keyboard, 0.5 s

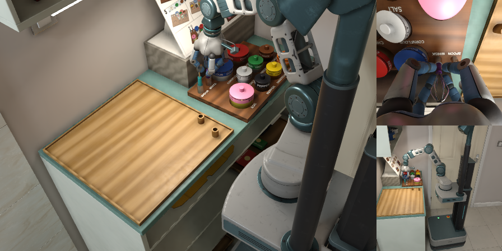R 2 922 1178, -12 99 7, -99 -11 -11, 24, tips 0 -22 156, 22 0 157, 0 21 156, -21 0 157. Base. Camera 1838, -5 72 70, 100 7 0

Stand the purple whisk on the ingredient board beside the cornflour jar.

> d3 r96 s10 z21 thumb 0 -2 1 index 3 0 0 middle 0 3 0 ring -2 0 1
